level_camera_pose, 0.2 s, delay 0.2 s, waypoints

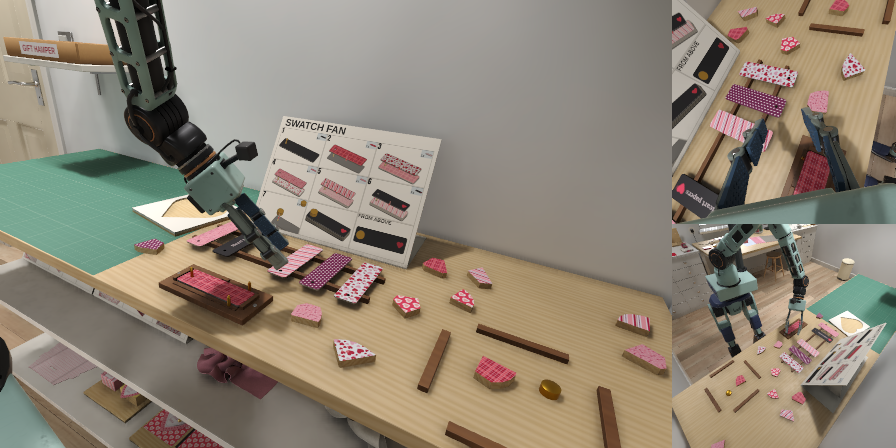R -84 315 603, 63 77 7, 10 0 -99, 58. Camera 413, 3 40 92, 100 -7 0
R479579401563577507510500401058

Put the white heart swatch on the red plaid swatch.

R494579401554578533552501414062
